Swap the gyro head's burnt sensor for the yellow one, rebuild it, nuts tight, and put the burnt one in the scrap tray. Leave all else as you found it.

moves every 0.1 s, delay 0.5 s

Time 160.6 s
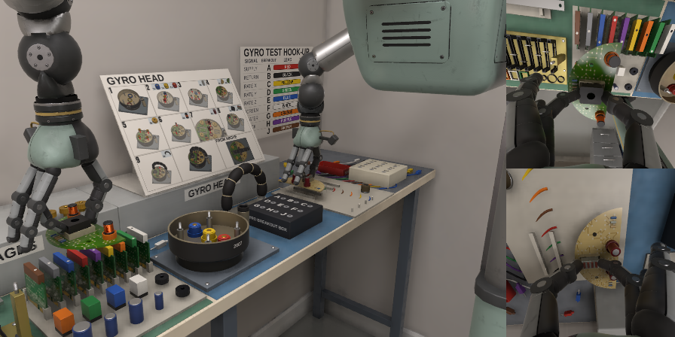C516 R541587548500600500433500426020t500480644i523590639m500518646r477586642e602472543 L434560395500600499566500575028t500524645i523423645m500478645r477420645e446458329

R476483459
R473492455
R473498454e458496497
R474500454e454488494
R473499454e454490492
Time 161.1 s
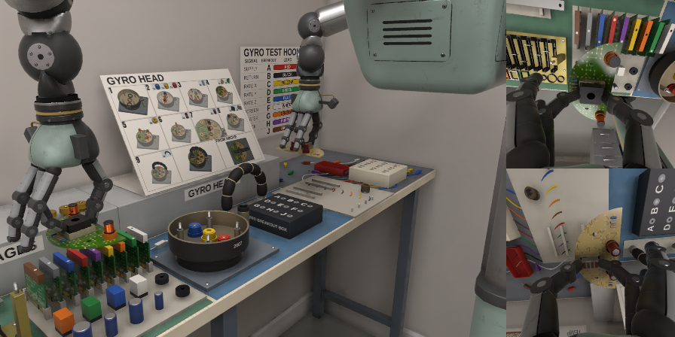C516 R538561543499600500433499426020t500480644i523584642m500518646r477586642e606462543 L434560395500600499566500575028t500524645i523423645m500478645r477420645e446458329

R474499454e454497489
R474499454
R474499454e455499484
R473499454e452491478
R474499455e453493475
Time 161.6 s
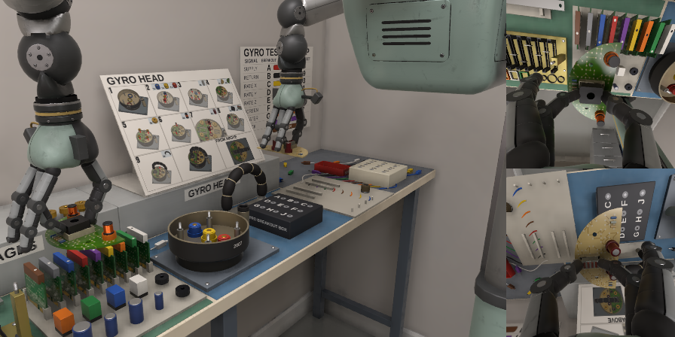C516 R523557519500600500432500426020t500480644i523581644m500518646r477583643e587458542 L434560395500600499566500575028t500524645i523423645m500478645r477420645e446458329

R473498455e457499475
R474499455e458503471
R475500456
R475500455
R476504457
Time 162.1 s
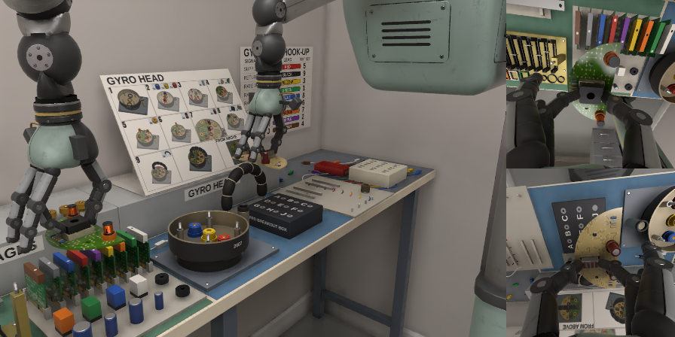C516 R508557494500600500432500426020t500480644i523581644m500518646r477583643e561455533 L434560395500600499566500575028t500524645i523423645m500478645r477420645e446458329

R478513462
R485523473
R494532488e487519485
R500534498500499501500 Le499500502
R502528501
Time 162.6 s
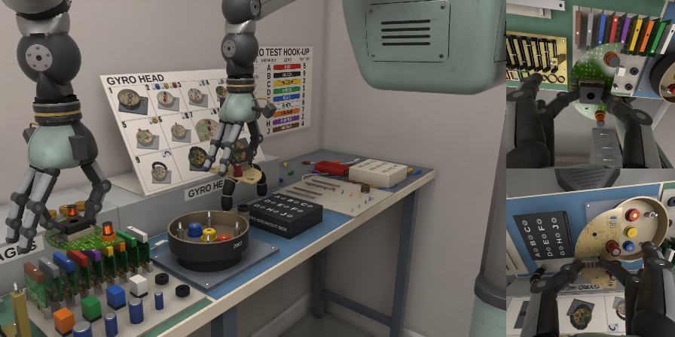C516 R494557471501600500432500426020t500480644i523581644m500518646r477583643e538456517 L434560395500600499566500575028t500524645i523423645m500478645r477420645e446458329

R503517501
hold
hold
hold
R501499500
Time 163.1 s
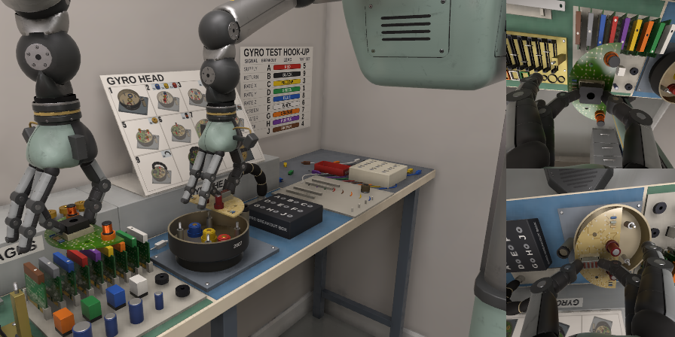C516 R485571456501600500433500426020t500480644i523581644m500518646r477583643e528466505 L434560395500600500566500575028t500524645i523423645m500478645r477420645e446457329

hold
R502499501
R503499501500499500500
R502500501
R502501501
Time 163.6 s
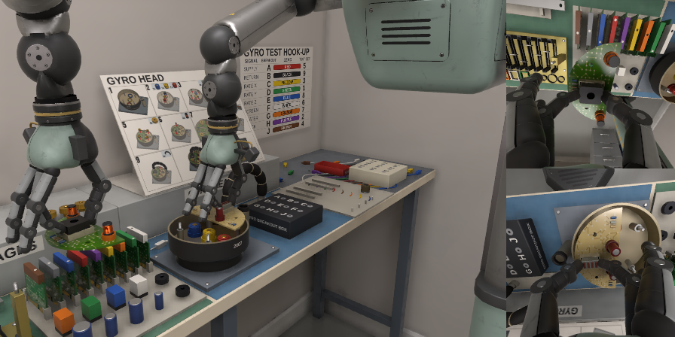C516 R485576456500600500433500426020t500480644i523581644m500518646r477583643e528469505 L434560395500600499566500575028t500524645i523423645m500478645r477420645e446458329

R502502500
R501502500
R501501500
R502501500
R502501500
R501501500
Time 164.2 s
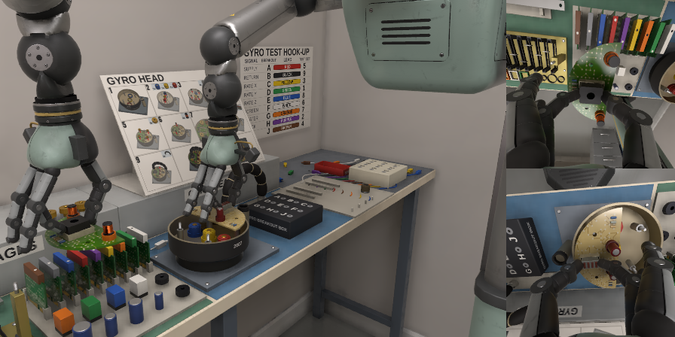C516 R485576457500600500434500425020t500480644i523581644m500518646r477583643e528469505 L434560395500600499566500575028t500524645i523423645m500478645r477420645e446458329

R501501500
hold
hold
hold
hold
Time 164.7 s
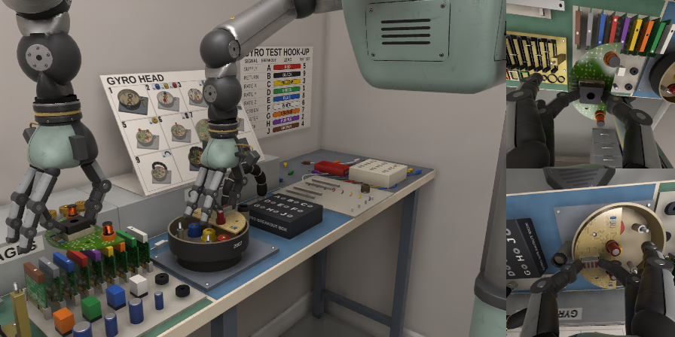C516 R485578457500600500434500425020t500480644i523581644m500518646r477583643e528470505 L434560395500600499566500575028t500524645i523423645m500478645r477420645e446458329

hold
R502499500
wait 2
R502502500
R502505500
R502506500
R502505501
R501503501
hold
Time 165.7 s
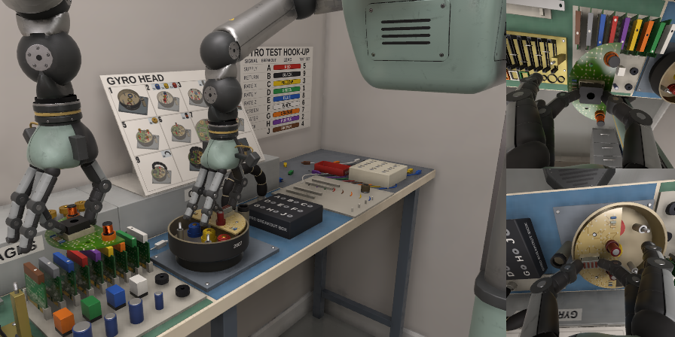C516 R485578457500600500434500425020t500480644i523581644m500518646r477583643e528471505 L434560395500600499566500575028t500524645i523423645m500478645r477420645e446458329

hold
R502500500t500510497m500484494r500504497
Rt500503499m500494498r500502499
Rt500499500m500501500r500501500
hold
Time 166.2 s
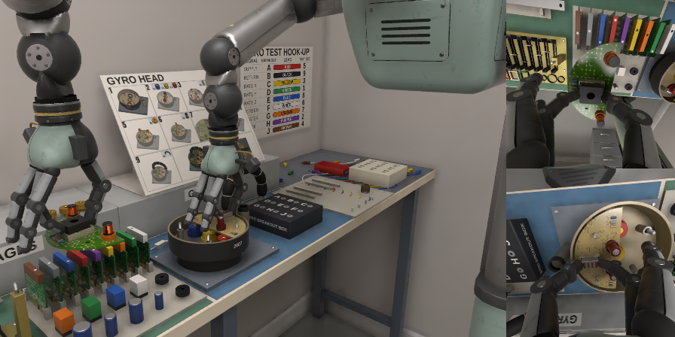C516 R485581457500600500434500425020t500480644i523581644m500518646r477583643e528473505 L434560395500600499566500575028t500524645i523423645m500478645r477420645e446458329

Rt500499500m500501500
hold
Rt500497500i500504498m500504500r500503498
Rt500494500i500510494m500506500r500508495
Rt500494500i500512493m500506500r500513491 Lt500485494m500521492
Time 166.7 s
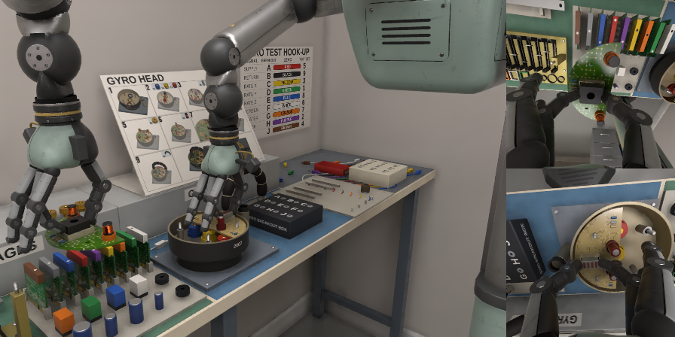C516 R485581457500600500434500425023t500478644i523581644m500519646r477584643e528473505 L434560395500600499566500575028t500524645i523423645m500478645r477420645e446458329

Rt500497500i500511493r500513491
R501498500i500509493m500501500r500509493
R501491500i500509493
R501481500i500507493r500505496
R502472500i500508493e500479502
R504466502500499500500i500504496e502476504 Le499500503
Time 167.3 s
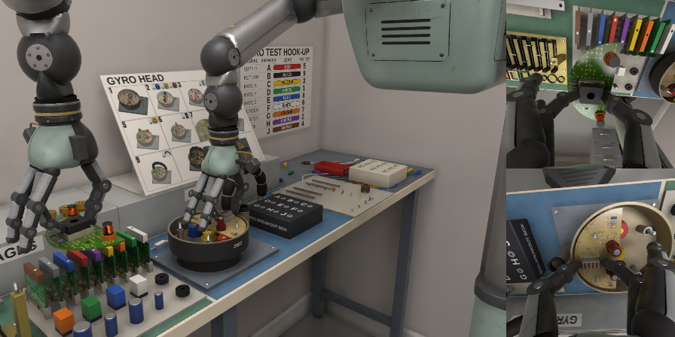C516 R485581457500600500434500425034t500473645i523589640m500525646r477591639e528473505 L434560395500600499566500575028t500524645i523423645m500478645r477420645e446458329

R511466509500494500500i500503498r500502498e509476511
R519470517500488500500i500504496
R525480523500484500500i500504497r500502498
R529489527500482500500i500502498r500503497
R533495530500479499500
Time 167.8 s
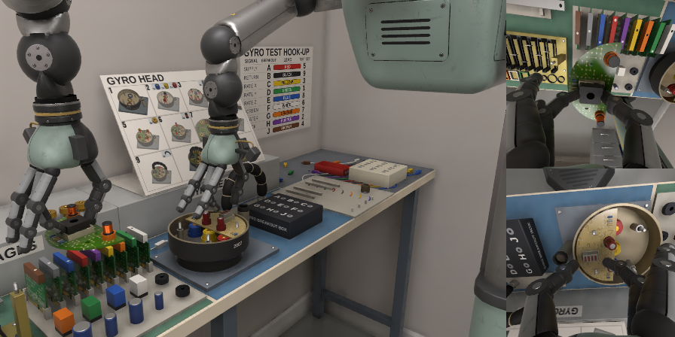C516 R485574457500600500434500425036t500472645i523599633m500526646r477601631e528468506 L434560395500600499566500575028t500524645i523423645m500478645r477420645e446458329

R536495533500477499500 L502499501
R538495535500476499500i500502498e537488527 L506499506e496496507
R539495535500475500500e539487525 L512500513e495496514
R539496536500475500500e543489524 L520501523e491497523
R539496536500475500500 L527502531e489496533
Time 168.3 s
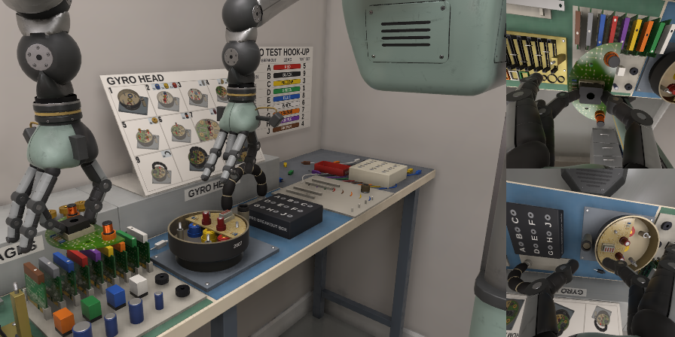C516 R496561466499600500453500412036t500472645i523603629m500526646r477600631e538456517 L434560395500600500566500575028t500524645i523423645m500478645r477420645e446459329

R539495536500475499500 L531502536500501500500
R539495536500475499500 L531502538
R539496535500474500500e554502514 L532503538
R538496534500475500500e558509512 L532503537
R539495535500475499500i500503497 L532503537
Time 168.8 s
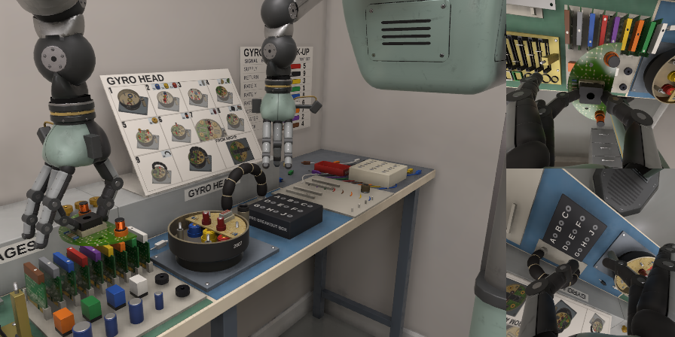C516 R516559485499600500498500400036t500472645i523600631m500526646r477601631e560450532 L439560401500600500566500575028t500524645i523423645m500478645r477420645e444457334

R537495534501476499500 L532503537501501500500
R532496529501478500500 L532504537
R526497523500482500500 L529506534
R517498514500489499500 L520515523
R509498507501494500500 L511525513500500500500
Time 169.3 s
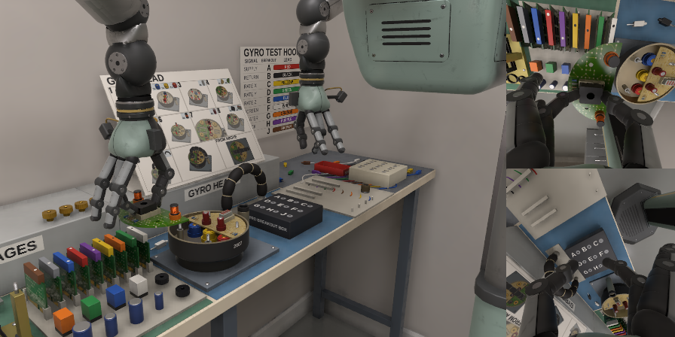C516 R537556505500600500545500411036t500472645i523600631m500526646r477601631e591450541 L456563421500600500567500575028t500524645i523423645m500478645r477420645e439457358

R503498502 L503526504e503515515
L500519498
R500499498500500499500 L500510497
hold
hold
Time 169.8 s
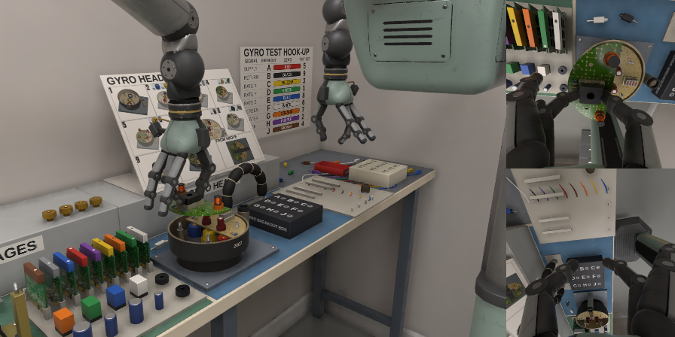C516 R552555520500600499573500432036t500472645i523600631m500526646r477601631e616453541 L471567440500600500567500574028t500524645i523423645m500478645r477420645e440461382

hold
hold
hold
R499499498
hold
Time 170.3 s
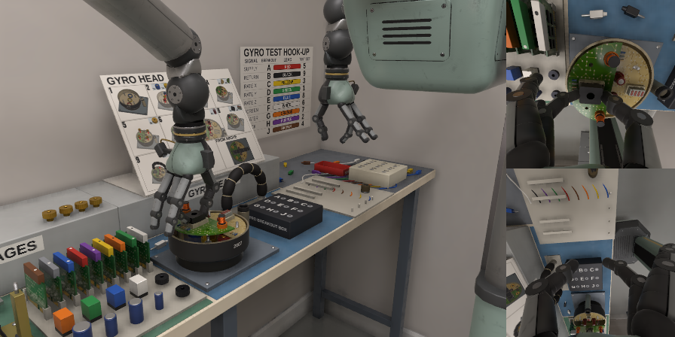C516 R553555521500600500575500434036t500472645i523600631m500526646r477601631e617453541 L472576441500600500567500574028t500524645i523423645m500478645r477420645e441466386

hold
hold
Rt500498501i500502498m500503501r500502498
Rt500486505i500495504m500514504r500495504
Rt500473505i500485510m500528504r500485511
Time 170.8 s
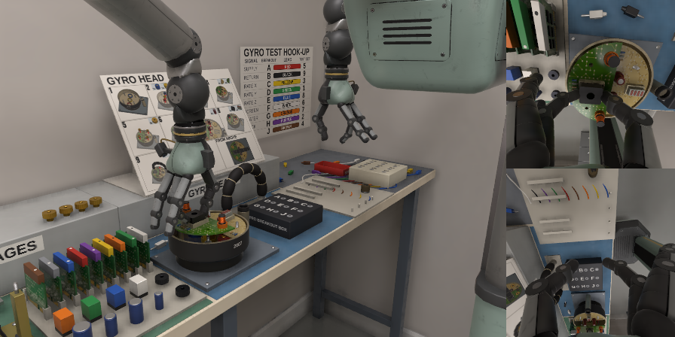C516 R553555521500600500575500434036t500472645i523600631m500526646r477601631e617453541 L472576441500600500567500574028t500524645i523423645m500478645r477420645e441466385

Rt500462501i500482511m500540500r500481512
Rt500465497i500486508r500485508
Rm500522496r500493503
Rt500486496i500500499m500510497r500500499
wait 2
Rt500501499i500497498m500497500r500497498 L500499498500499500500
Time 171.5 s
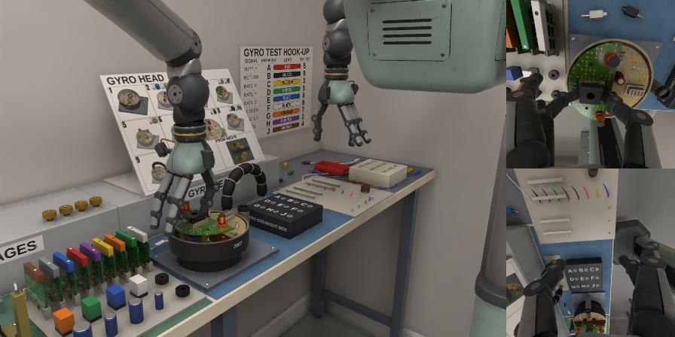C516 R553555521500600500575500434098t500444650i523581645m500559650r477582644e616453541 L472576441500600500567500574028t500524645i523423645m500478645r477420645e441466385

Rt500505499i500493498m500493500r500493498
Rt500509500i500490498m500491500r500490498 L500501498500499500500
Rt500510500i500493498m500490500r500493498 L501502498
Rt500509500i500493499m500490500r500493499 L501502498
Rt500508500i500492500m500489500r500492500 L500501499
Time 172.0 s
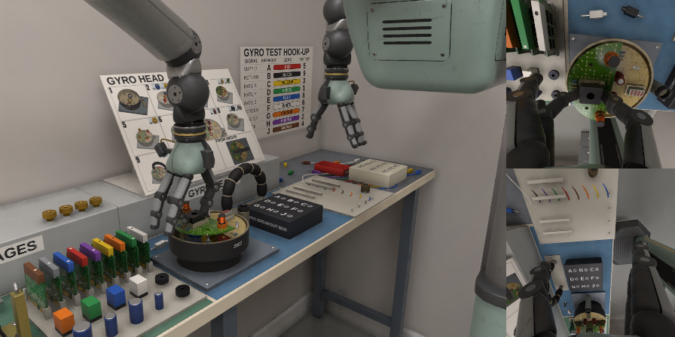C516 R553555521500600500575500434126t500426645i523574649m500574647r477574648e616453541 L472576441500600500567500574028t500524645i523423645m500478645r477420645e441466385

Rt500506500i500490500m500489500r500490500 L500501499
Rt500506500i500489500m500489500r500489500 L501502499
Rt500506500i500489500m500489500r500489500 L500502499
Rt500507499i500489500m500489500r500489500 L500501499
Rt500508499i500489500m500489500r500489500
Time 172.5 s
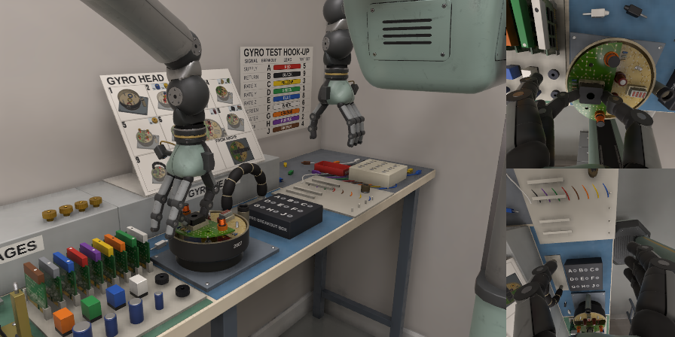C516 R553555521500600500575500434103t500438646i523560647m500559647r477560647e616453541 L472577441500600500566500575028t500524645i523423645m500478645r477420645e441467385

Rt500509500i500488500m500489500r500488500
Rt500509500i500488500m500489500r500488500
Rt500510500i500495500m500495500r500495500
Rt500510500i500495500m500496500r500495500
Rt500510500
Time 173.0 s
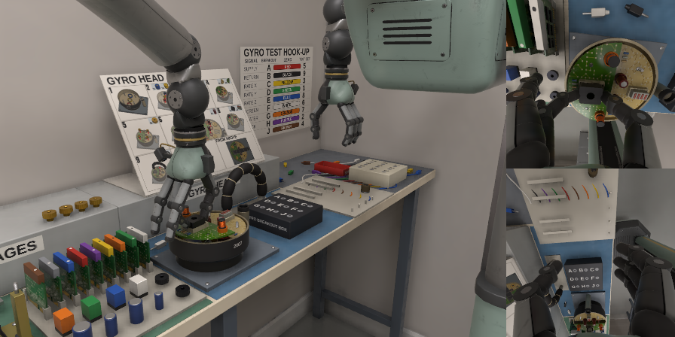C516 R553555521500600500575500434078t500447645i523544647m500542647r477544647e616453541 L472579441500600500566500575028t500524645i523423645m500478645r477420645e441468386

Rt500510500i500497500r500497500
Rt500503499i500497499m500497499r500497499 L500501499
Ri500499500m500499500r500499500 L500504499
Rt500503500 L500506498
Rt500505500i500498500m500498500r500498500 L500506498
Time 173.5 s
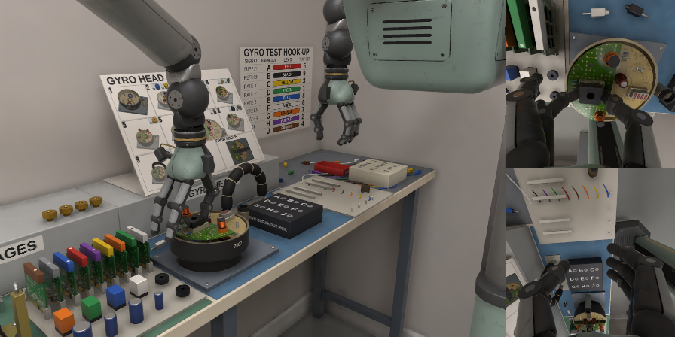C516 R553555521500600500575500434054t500460645i523532647m500532647r477533647e616453541 L472579441500600500566500575028t500524645i523423645m500478645r477420645e441468386

Rt500500501i500499500m500501500r500499500 L500504499
Rt500502500i500500499m500501500r500500499
Rt500501500i500501500m500501500r500501500
hold
Lt500487496m500519494
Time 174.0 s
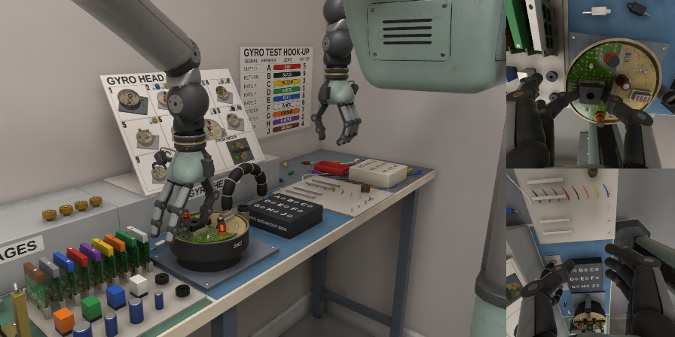C516 R553555521500600500575500434046t500466645i523530647m500530647r477530647e616453541 L472581441500600500566500575028t500524645i523423645m500478645r477420645e441469386

Lt500494499m500509498
Lt500501500m500500501
Lm500499500
hold
Lt500500499m500499499
Lt500501500m500498500
Lt500506500i500495498m500495500r500496498
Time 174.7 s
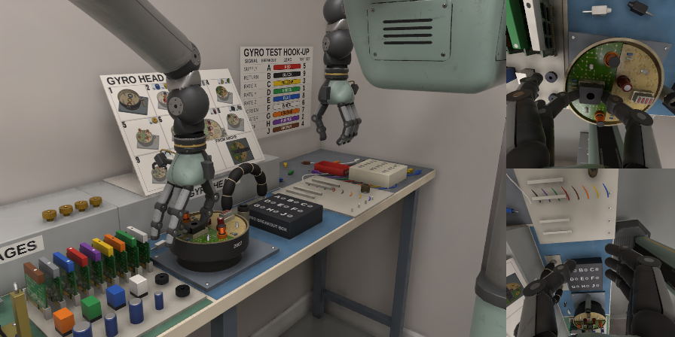C516 R553555521500600500575500434044t500468645i523530647m500530647r477530647e616453541 L472581441500600500566500575029t500524645i523423645m500478646r477420645e441470386

Lt500507500i500485492m500494501r500488493
Lt500505500i500483491m500496501r500487492
Lt500502500i500485490r500489493
L501493499i500489492r500491493
L501484499i500496496r500492494
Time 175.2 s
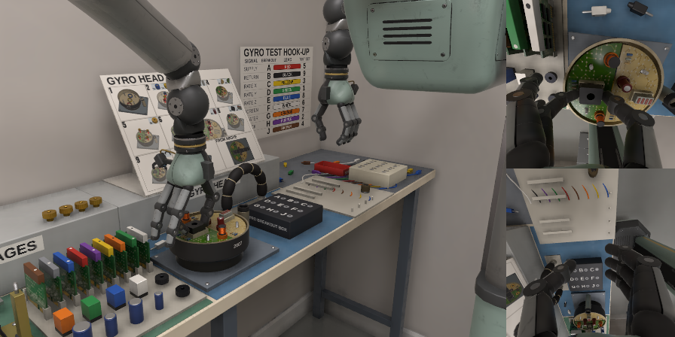C516 R553555521500600500575500434044t500468645i523530647m500530647r477530647e616453541 L472581441500600500566500575033t500526645i523423645m500475646r477420645e441470386

L498478500500498500500i500493494r500496497
L494475501500495500500r500496497
L486480504500488500500i500497497r500496496
L477489507500481500500r500496497
L466495511500472499500r500496496
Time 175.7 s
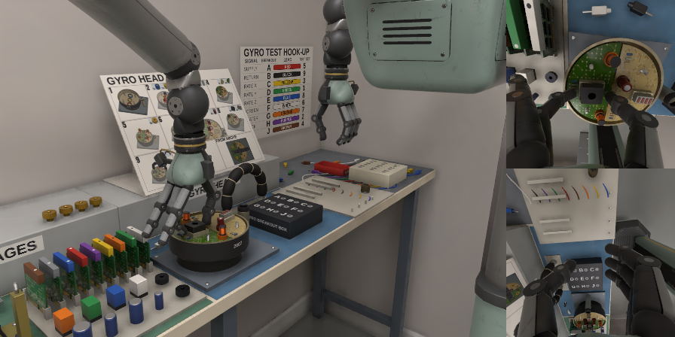C516 R553555521500600500575500434044t500468645i523530647m500530647r477530647e616453541 L472580441500600500566500575044t500532645i523404635m500470647r477404635e441469386

L455495515500463499500r500496497e500499500
L450495516500459500500
L450494517500458500500
L450494517500458500500
L449494517499458500500
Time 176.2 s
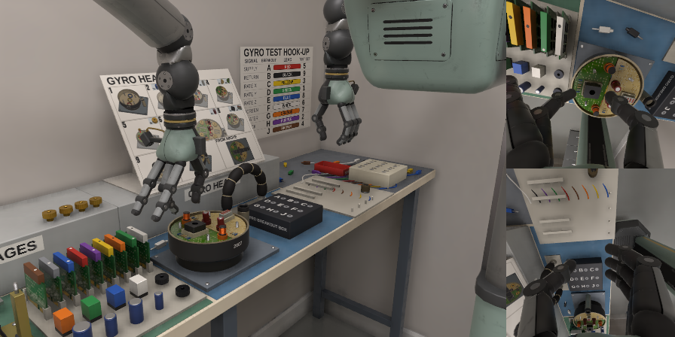C516 R553555521500600500575500434044t500468645i523530647m500530647r477530647e616453541 L466570443500600500552500586044t500532645i523398630m500470647r477401632e440464383

L452494516500461500500
L456495514500464501500
L467496511500472501500
L480497506500482501500
L491498502500492501500
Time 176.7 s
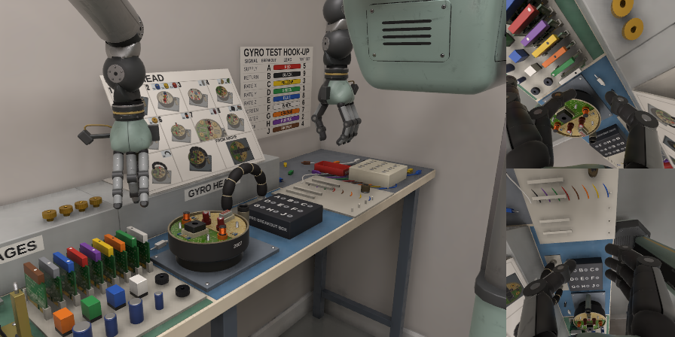C516 R553555521500600500575500434044t500468645i523530647m500530647r477530647e616454541 L439568453500600500477500597044t500532645i523398629m500470647r477398630e441465385

hold
hold
hold
L499507499m500501500r500499499
L498515499t500496500m500504500
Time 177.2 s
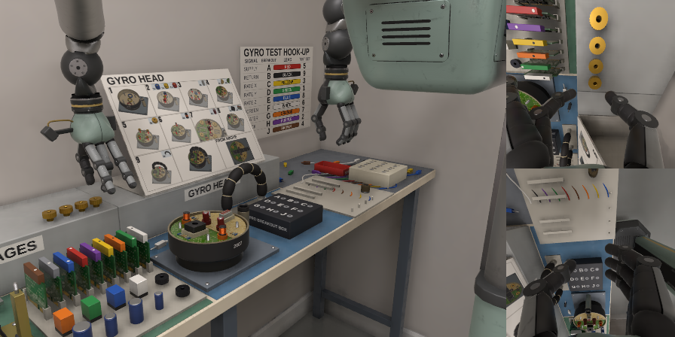C516 R553555521500600500575500434044t500468645i523530647m500530647r477530647e617454541 L419566461501600500428500570044t500532645i523398629m500470647r477398630e444469395

L499517499t500495500m500505500
L500515499t500495500
L500513498t500496499i500500501m500506499
L500510498t500499500i500499500m500501500
L501506498t500499500r500498498
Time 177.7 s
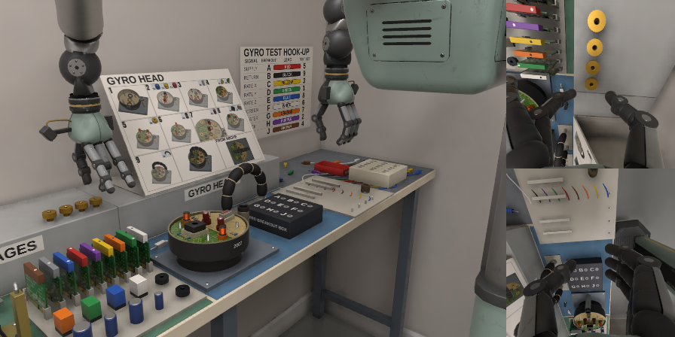C516 R553555521500600500575500434044t500468645i523530647m500530647r477530647e617454541 L418567461500600500425500567044t500532645i523398629m500470647r477399630e444469397

hold
hold
Lr500497497
Lt500499500m500502500r500498498
Lt500496500m500505500
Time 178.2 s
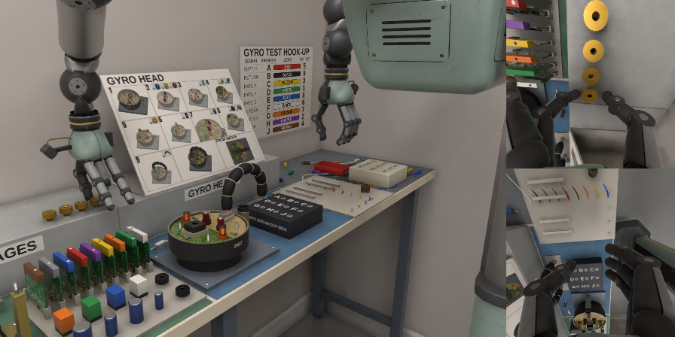C516 R553555521500600500575500434044t500468645i523530647m500530647r477530647e617454541 L417575461500600500426500567032t500527644i523397629m500477646r477399631e446474399

hold
Lt500496500m500505500
Lt500496500m500505500
Lt500496500m500505500
Lt500499500m500502499
Lt500497499i500500499m500506498r500498498
Lt500494498i500503502m500511496r500501501
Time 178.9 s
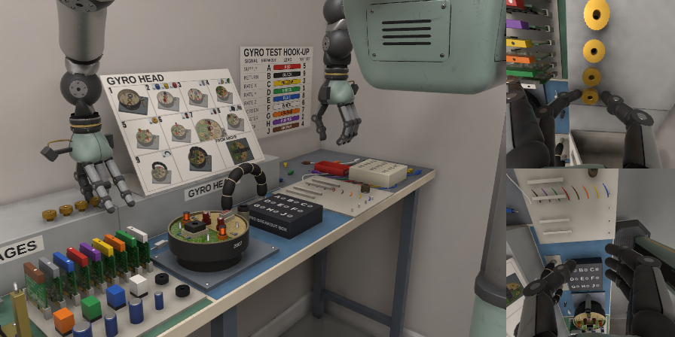C516 R553555521500600500575500434044t500468645i523530647m500530647r477530647e617454541 L417576461500600500426500567027t500524645i523399630m500479647r477400632e446475399

Lt500492497i500506505m500513495r500505504
L501498499i500506505r500507505
L501490499t500491497i500505503m500513495r500507505
L502482498i500504502r500507505
L510477497500502500500i500503502r500507504
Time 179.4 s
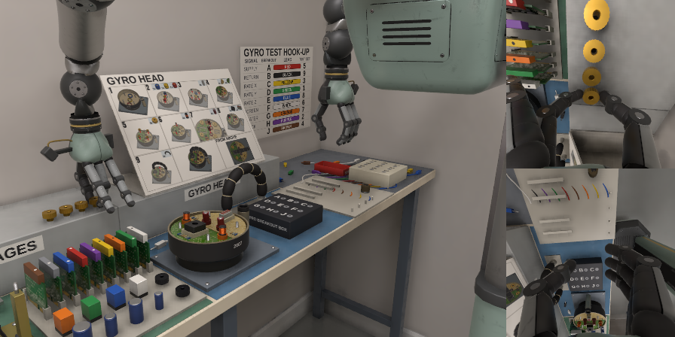C516 R553555521500600500575500434044t500468645i523530647m500530647r477530647e617454541 L417576461500600500426500567022t500521645i523400632m500482647r477401632e446475399

L521477495500505500500i500507504r500506504
L535485493500509500500
L547495491500513499500i500505503r500504502e495494485
L551499490500515499500i500504502r500502501e496494489
L552499491500515500500e498489495
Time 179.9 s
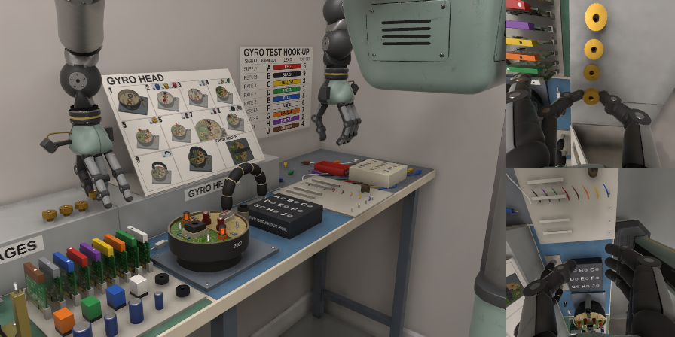C516 R553555521500600500575500434044t500468645i523530647m500530647r477530647e617454541 L418571461500600500426500567020t500521644i523410639m500483646r477410639e445472398

L553500491500514499500r500502501e500490499
L552499490500514499500i500502501
L551499490500515499500
L551499490500515500500
L552499490500514500500
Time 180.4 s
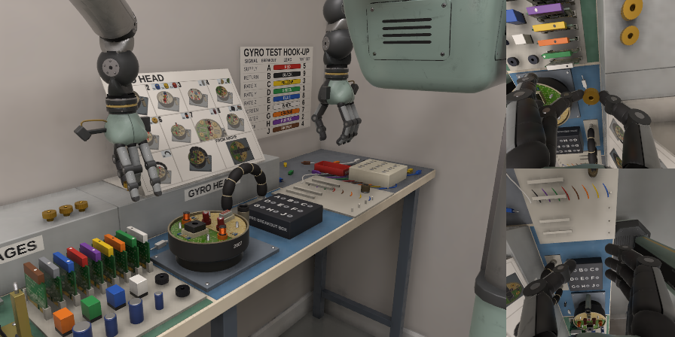C516 R553555521500600500575500434044t500468645i523530647m500530647r477530647e616453541 L440566457499600500442499582020t500521644i523417643m500483646r477417643e442467389

L552499491500514499500
L551500491499514499500
L549503490499514500500e507503524
L535513492500510500500e508508520
L518523495500505499500
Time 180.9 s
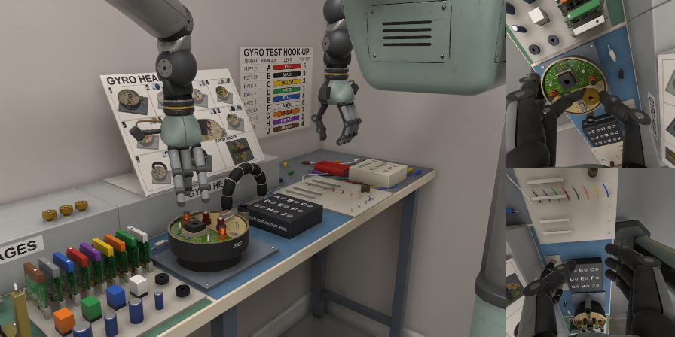C516 R553555521500600500575500434044t500468645i523530647m500530647r477530647e617454541 L468566452499600500467499594020t500521644i523420644m500483646r477418644e442464389

L507524497500502499500
L501519498
L499510499
hold
hold
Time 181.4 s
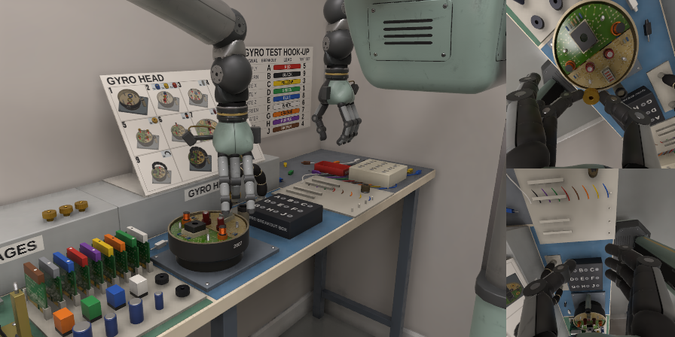C516 R553555521500600500575500434044t500468645i523530647m500530647r477530647e616453541 L492570448499600500489500599020t500521644i523420644m500483646r477418644e445467399

L499501499
L496503499
L497504499
L499505499
L500506499
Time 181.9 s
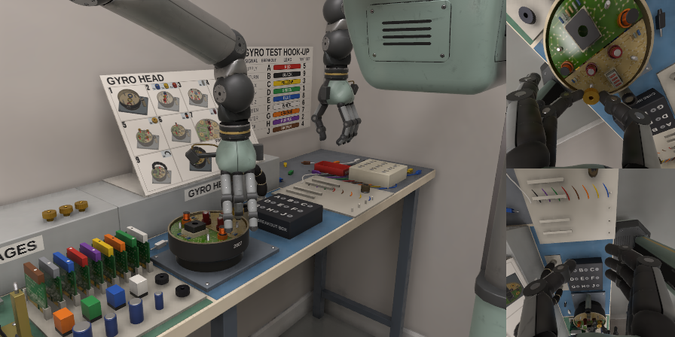C516 R553555521500600500575500434044t500468645i523530647m500530647r477530647e616454541 L493577448500600500490500600020t500521644i523420644m500483646r477418644e446473400

L501506498
L501504498
hold
hold
hold
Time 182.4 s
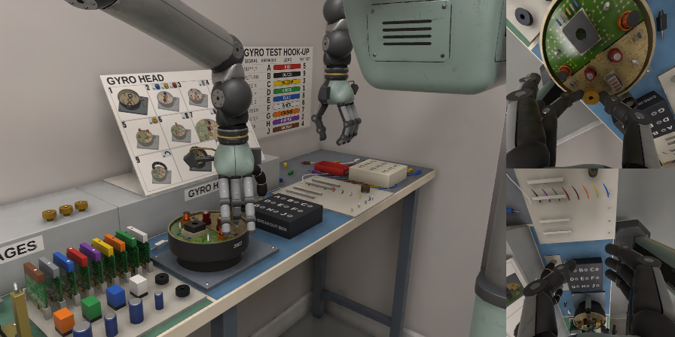C516 R553555521500600500575500434044t500468645i523530647m500530647r477530647e616454541 L491579448500600500490500600020t500521644i523420644m500483646r477418644e446474400

Lt500496499m500506498
Lt500499500m500501500
Lt500501500m500499500
hold
Lt500501500m500500499
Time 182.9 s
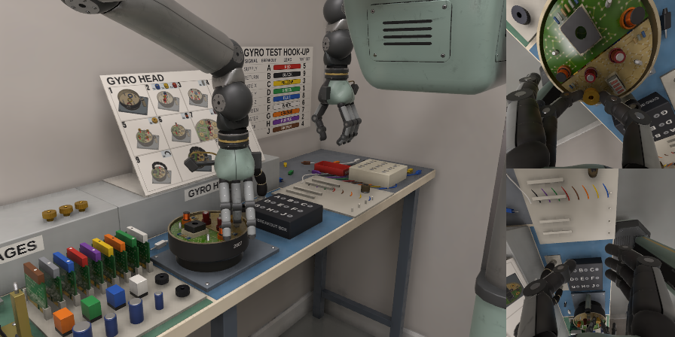C516 R553555521500600500575500434044t500468645i523530647m500530647r477530647e616454541 L492581448500600500490500600020t500521644i523420644m500483646r477418644e446475400

Lt500501500m500499500
Lt500504500m500496500
hold
Li500494497m500496500r500494497
Lt500501500i500487492m500497500r500488492
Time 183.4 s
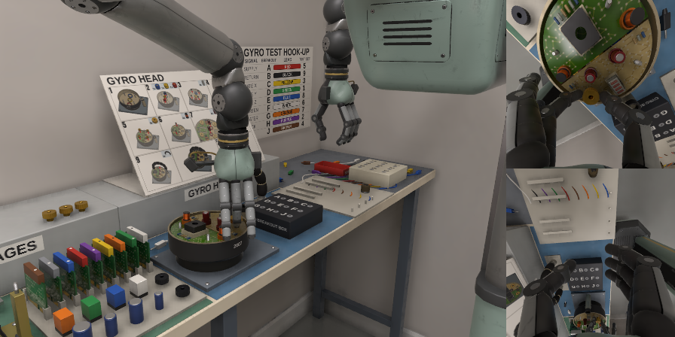C516 R553555521500600500575500434044t500468645i523530647m500530647r477530647e616454541 L492581448500600500490500600023t500522645i523420644m500481647r477418644e446475400

L500495499i500483489r500485489
L500487499i500485489r500487490
L498480499500499500500i500490492r500490493
L494476499500498500500i500494495
L481479501500495500500r500497497
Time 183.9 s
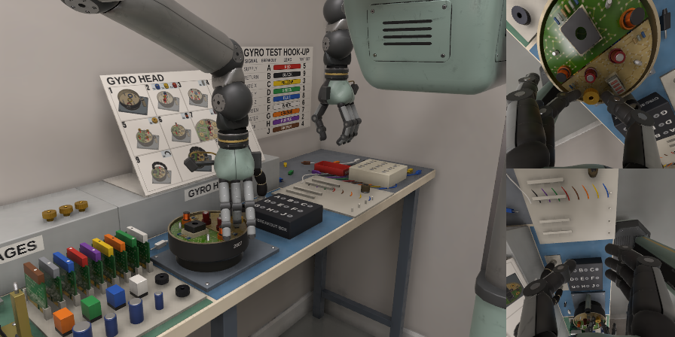C516 R553555521500600500575500434044t500468645i523530647m500530647r477530647e616454541 L492581448500600500490500600031t500526645i523417643m500477646r477415642e446475400

L463488502500490500500
L451494502500487500500
L448496502500487500500
L449496503500487500500e494494486
L449496503500486500500e497493489
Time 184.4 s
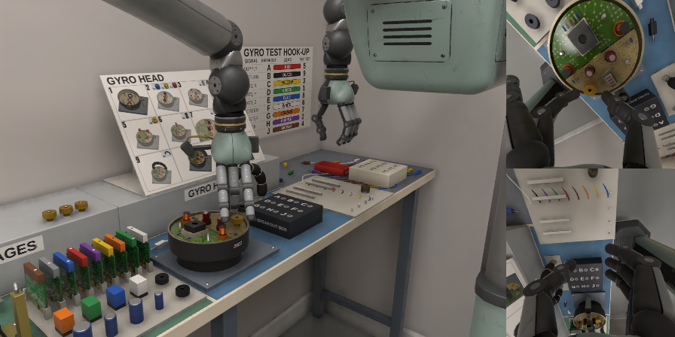C516 R553555521500600500575500434044t500468645i523530647m500530647r477530647e616454541 L489572448500600500488500599032t500526645i523399630m500476646r477399630e445470398

R501499499 L450496503501486501500
L450496503501486501500
L450495503500486500500
L449496502500486500500
L449496503500487501500
